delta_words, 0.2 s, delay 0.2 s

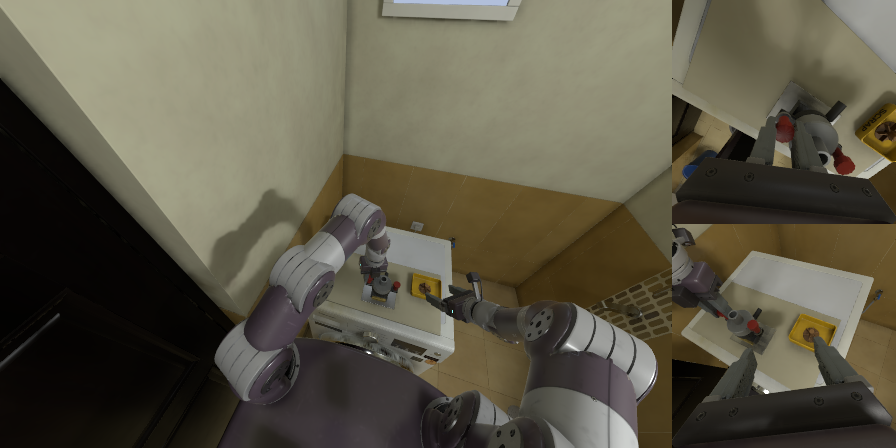R 347 697 328, -22 71 67, 95 0 31, 80. L 136 794 441, 0 100 -1, 99 0 11, 24. Base. Camera 917, 0 74 68, 100 0 0

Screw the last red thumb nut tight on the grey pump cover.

R right 0 L right 0 cw 29 tipright 1 open 15 B500500500
